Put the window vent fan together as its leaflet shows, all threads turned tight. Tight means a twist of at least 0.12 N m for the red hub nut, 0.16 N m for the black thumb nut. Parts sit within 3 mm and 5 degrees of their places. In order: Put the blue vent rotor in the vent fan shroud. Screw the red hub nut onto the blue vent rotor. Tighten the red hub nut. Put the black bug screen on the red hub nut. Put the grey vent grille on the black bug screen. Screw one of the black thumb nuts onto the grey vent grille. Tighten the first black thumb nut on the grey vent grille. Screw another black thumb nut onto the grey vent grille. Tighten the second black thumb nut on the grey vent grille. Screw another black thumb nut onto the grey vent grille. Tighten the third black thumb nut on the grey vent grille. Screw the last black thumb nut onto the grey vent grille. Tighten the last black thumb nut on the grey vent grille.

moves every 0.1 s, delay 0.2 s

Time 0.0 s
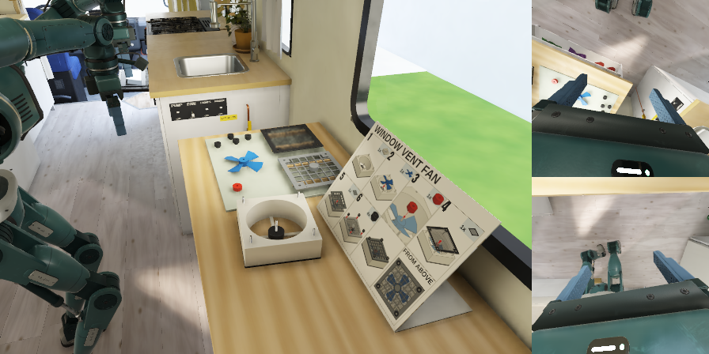C533 R409595457500600501546501411110e386533385 L394585528500600500453500588110e340548576

hold
B503499499
B512498498
B524496496
B535494494
B545492492
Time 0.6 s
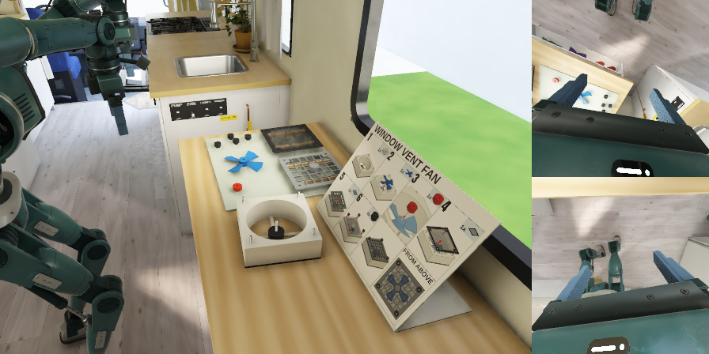C533 R411594457500600501545501411110e388533386 L397584528500600500454500589110e342548576

B553491490
B559489489
B563489488
B564488488
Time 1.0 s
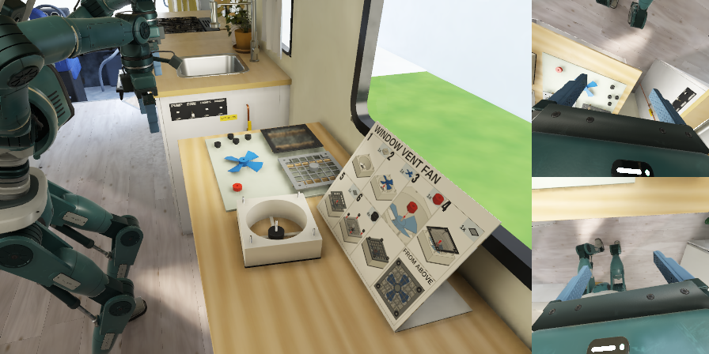C533 R431595461500600501543501410110e404533389 L418585532500600500456500590110e362548581

B564488488
B561489489
B556490490
B549491491
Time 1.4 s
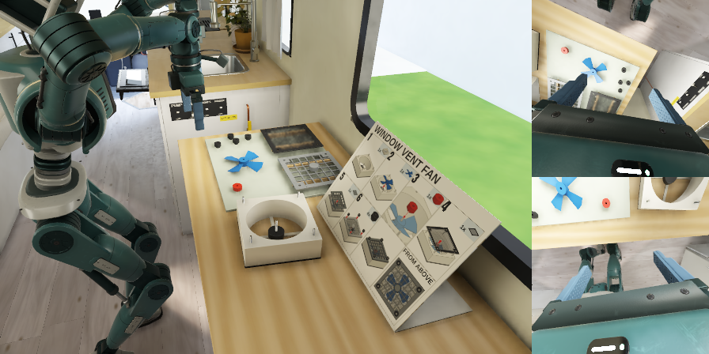C533 R458595464500600501540501408110e428533394 L448585536500600500459500591110e393548587

B541493492
B530495494
B519497497
hold
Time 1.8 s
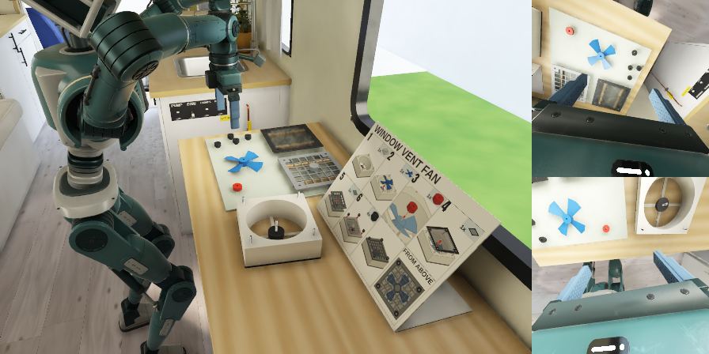C533 R478595466500600501537501407110e447533397 L470585538500600500462500592110e418548591

hold
hold
hold
hold
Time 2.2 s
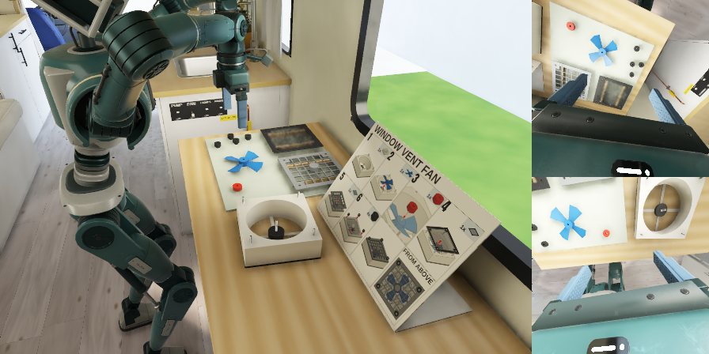C533 R480595467500600501537501407110e451533398 L472585539500600500462500592110e423548592

hold
hold
hold
Re496494503
Re491489506
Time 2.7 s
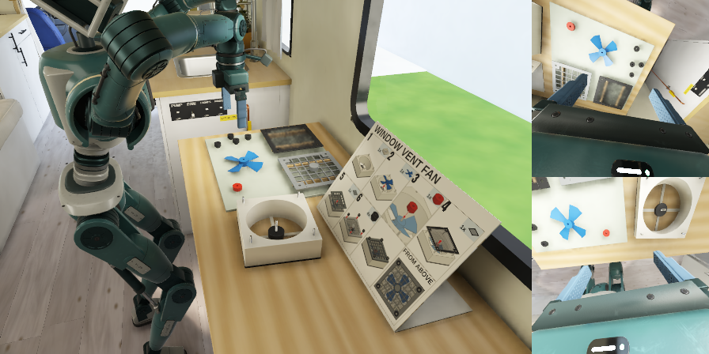C533 R480595467500600501537501407110e451533398 L472585539500600500462500592110e423548592

R500500500500500500460e489487506 L499500501500500500460
R499503493500500500460e491496498 L495504506500500500460
R499508483500500500460e493507486 L490510512500501500460
R498514471500505500460 L483517521500513500460
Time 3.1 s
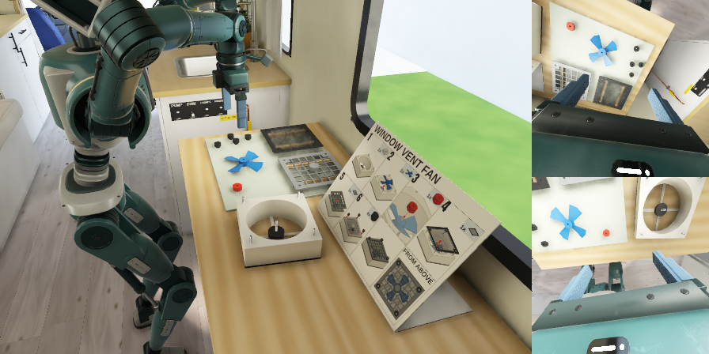C533 R480595467500600501537501407103e448530400 L472585539500600500462500592100e423548592

R497518461500512500463 L477522529500527500460
R496522454499516500500e479528463 L472527536500535500460
R496524448499516500500e474535462 L469530540500537500460
R495523450499515500500e472539464 L470529538500535500460
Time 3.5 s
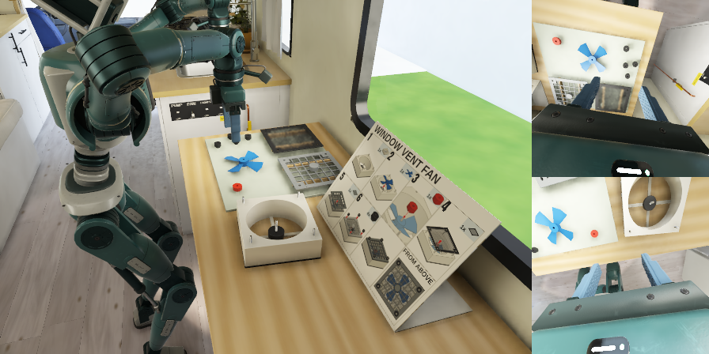C533 R479602453500600501526501404067e444537390 L464593549500600500488500599064e417553602

R495522454499513500500e470531473 L472526534500531501460
R496522455499513500500e465517482 L474525533501530501460
R496523452499514500500e459500491 L472528536501532500467
R496525449499515500500 L470529538500535500500
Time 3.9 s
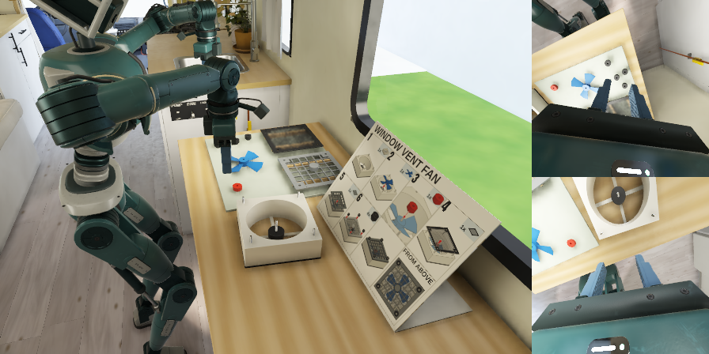C533 R478612432500600501506501400053e432552375 L451605565500600499537500593028e402565617

R496530452498516500500 L469529538500537500500
R498533466498516500500 L472527535501537500500
R503529503499516499500 L477523531501537501500
R508522538499516499500 L481519525500534501500
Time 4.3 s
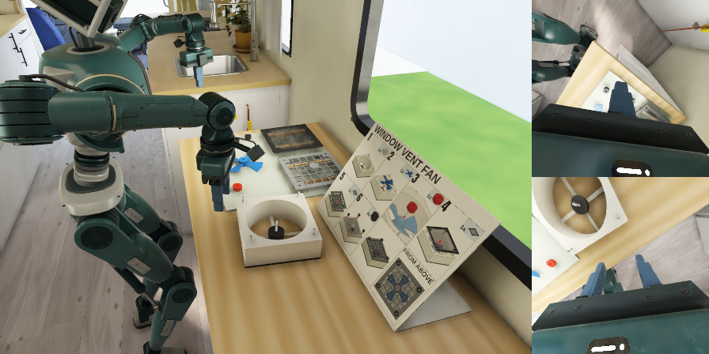C533 R476624413500600501483501401053e416550373 L438618581501600500578500562000e382576625

R509516553500515500500 L487514518500521500500
R508512553500514500500 L491510512
R506509545500512499500 L494505507
R505507535500510499500
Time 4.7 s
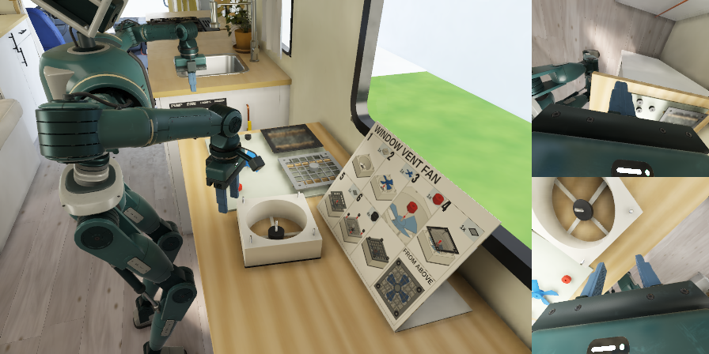C533 R479633428500600500462500408053e430557372 L431625591500600500596500528000e366581626

R504506529501509500500e533582512
R504507529501509500500e531573521
R504508539500511500500e538560534
R504510552500514500500e544556549
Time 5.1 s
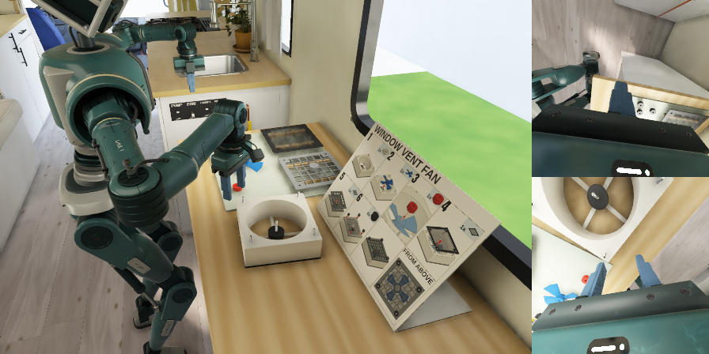C533 R481636443500600500448500414053e448588374 L429626592500600500596500528000e363581626

R504511560500515500500e543548559
R503512562500515500500
R501512561500516500500e531524560
R500512560501516499500e524515556
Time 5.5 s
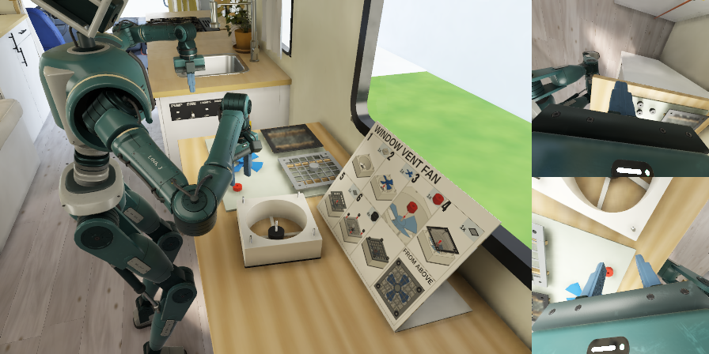C533 R483640465500600500432500427053e465612394 L429626592500600500596500528000e364581626

R499512560501516499500e519512556
R498512561501516500500e517504554
R499512558501516500500e518491547
R499511554501516500500e517482541 Le500497500
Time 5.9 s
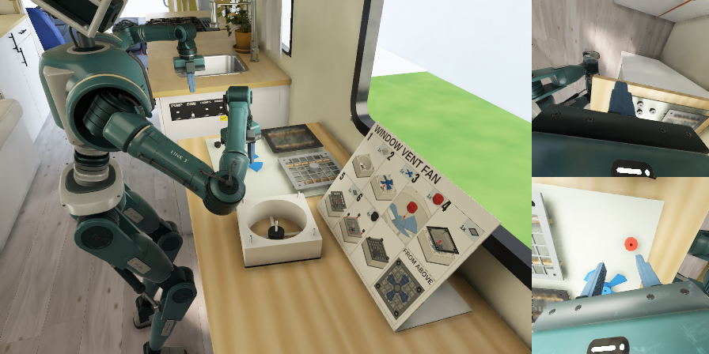C533 R483645491500600499417500445053e477620419 L429626592500600500596500528000e364581626

R499510547501516500500e513481535
R499508539502515500500e509482530
R499506530502511501500e507484522
R499504522e505487516
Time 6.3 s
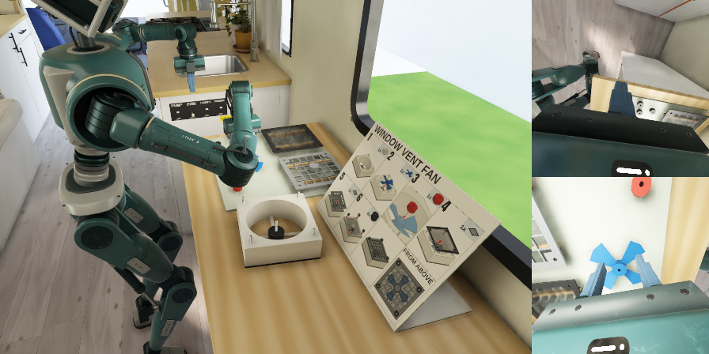C533 R482649513501600499406500466053e484615439 L429626592500600500596500528000e363581626

R500503513501501500500e503491509
Re502494503
hold
hold
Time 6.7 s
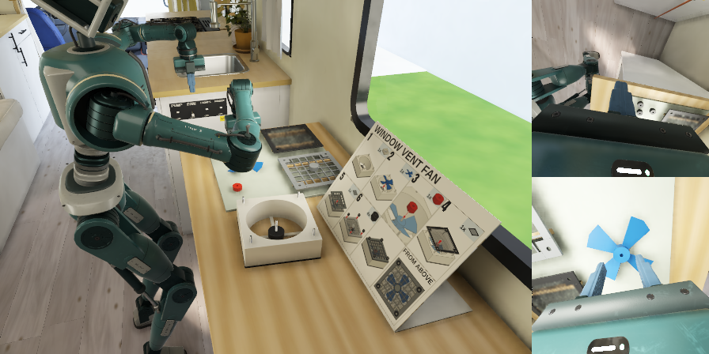C533 R482651521500600500404500473053e486609447 L429626592500600500596500528000e363581626

hold
R499506499500500500493
R498512497
R498516497
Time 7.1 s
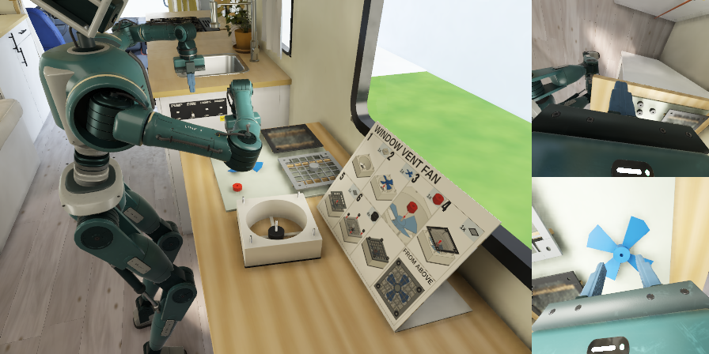C533 R482651521500600500404500473053e486608446 L429626592500600500596500528000e363581626

R499516498
R500513500
R500509500
R500505500
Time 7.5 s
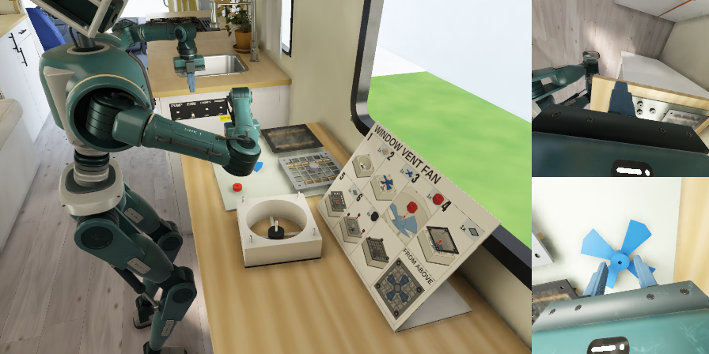C533 R482658520500600500404500473046e485611445 L429626592500600500596500528000e363581626

hold
hold
R500500500500500501477
hold
hold
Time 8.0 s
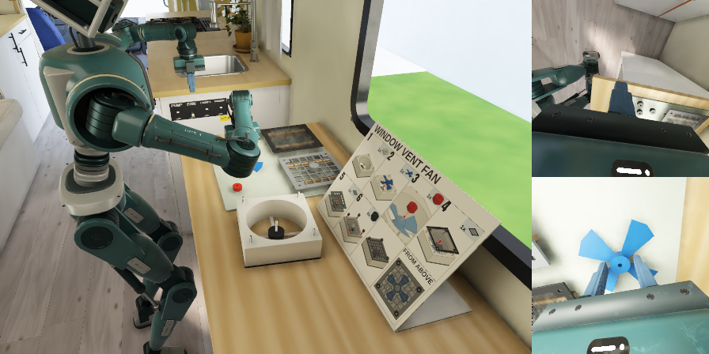C533 R482660520500600500404500473046e485612445 L429626592500600500596500528000e363581626

hold
hold
hold
hold
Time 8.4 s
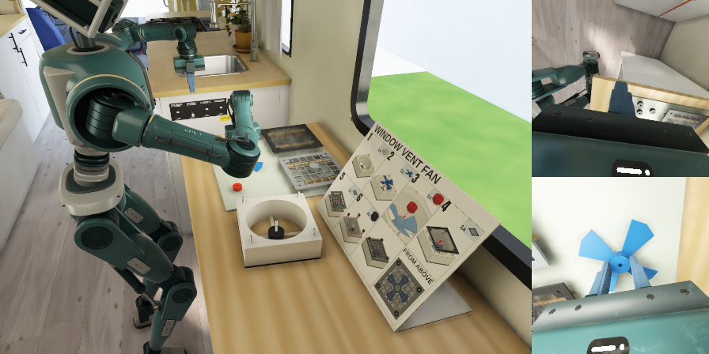C533 R482660520499600500404499473033e485612445 L429626592500600500596500528000e363581626

hold
R500490499
R501479496500499500500
R505472484500495500500
R509472471500491500500
R512478458500489500500
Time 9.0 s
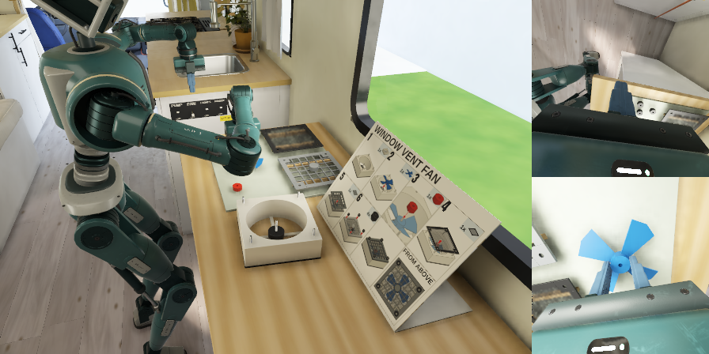C533 R482654518499600500404499472033e485610445 L429626592500600500596500528000e363581626

R515484451500489500500
R515488448500489500500
R515488448500489500500
R515489448499489500500
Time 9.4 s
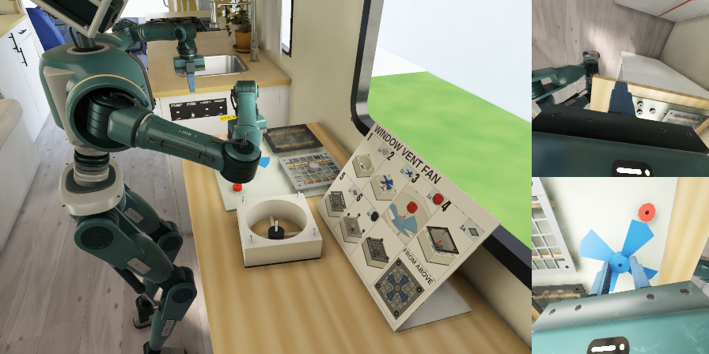C533 R488645500500600501410500457033e486604428 L429626592500600500596500528000e363581626

R516489447499489500500
R516492447499489500500
R516495447500489500500
R515497447500488501500
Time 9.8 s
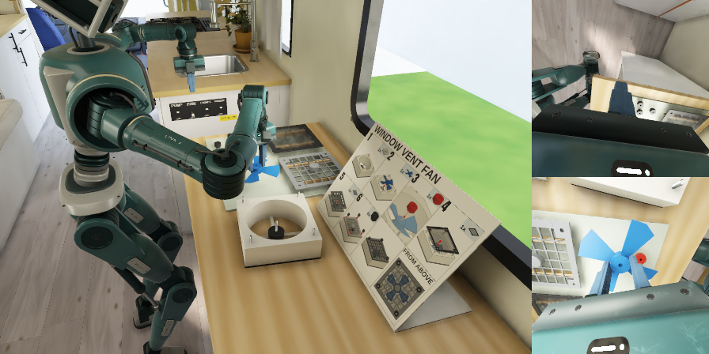C533 R494640477500600501418501442033e479599407 L429626592500600500596500528000e363581626

R515499446499488500500
R516500446499489500500
R515500449500489500500
R513500456500488500500
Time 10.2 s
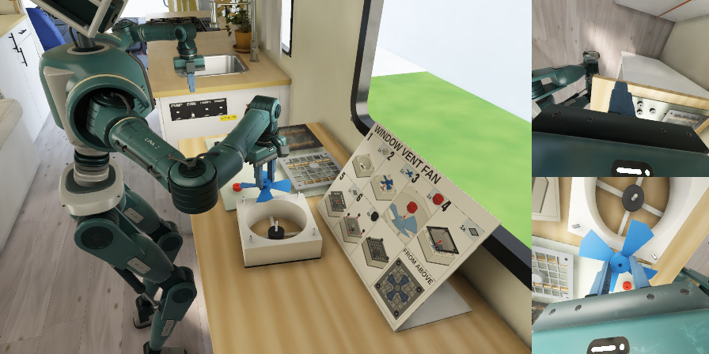C533 R501639454500600501429501429033e468594389 L429626592500600500596500528000e363581626

R511500463499489500500
R508500472499493500500
R505500481
R503500490
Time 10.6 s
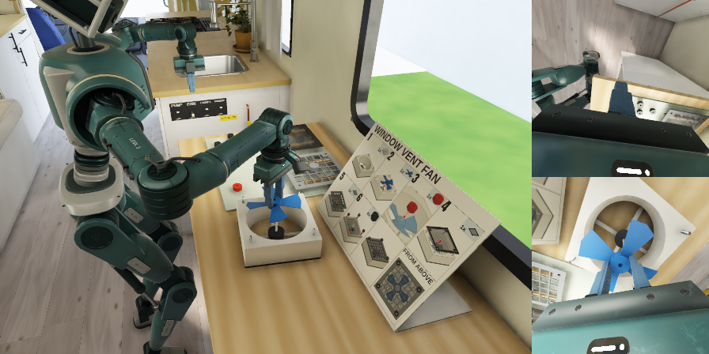C533 R506639437500600501440501420033e457589380 L429626592500600500596500528000e363581626

hold
hold
hold
hold
hold
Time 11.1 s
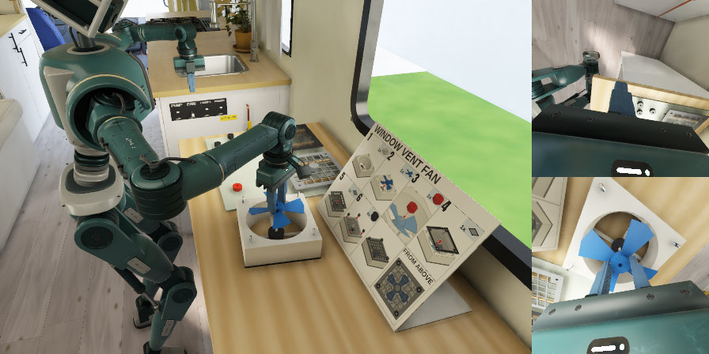C533 R508639432500600500442500418033e455588378 L429626592500600500596500528000e363581626

hold
R500501500
R500503500
R500505500
R500506501
R500506501
R500506500
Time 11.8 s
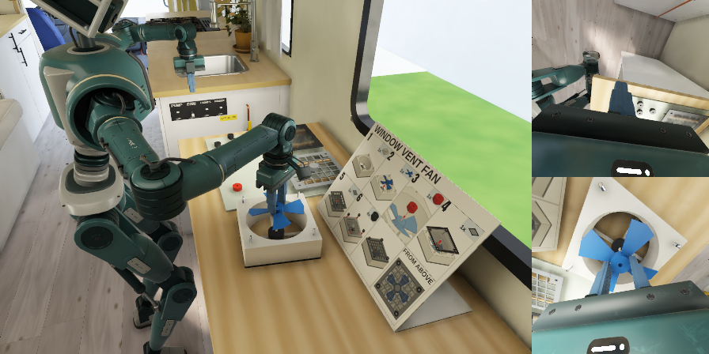C533 R508640432500600500442500418033e455588378 L429626592500600500596500528000e363581626

R500506500
R500505500
R500505501
R500506500
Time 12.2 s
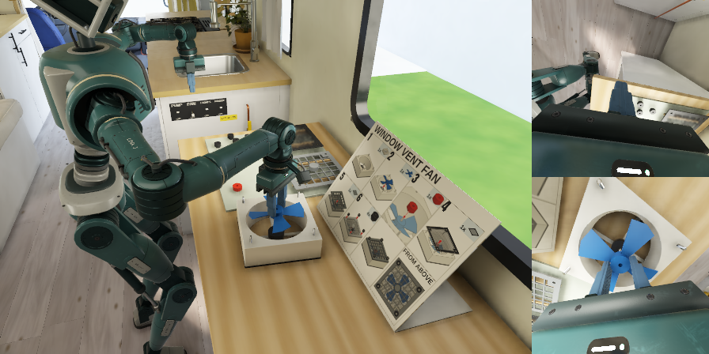C533 R508643432500600500442500418033e455589378 L429626592500600500596500528000e363581626

R500506500
R500505500
R500505500
R500506500
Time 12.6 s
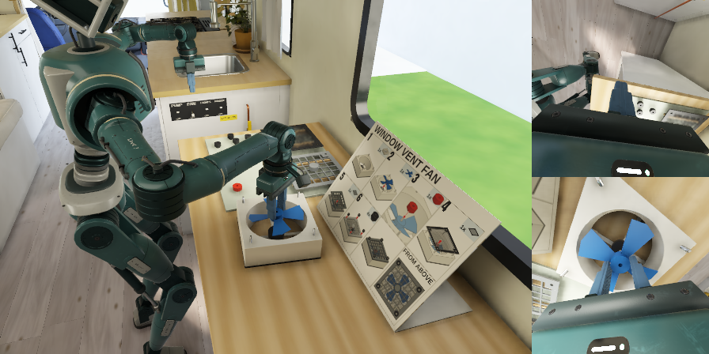C533 R508646432500600500442500418033e455589378 L429626592500600500596500528000e363581626

R500506500
R500505500
R500505500
R500506501
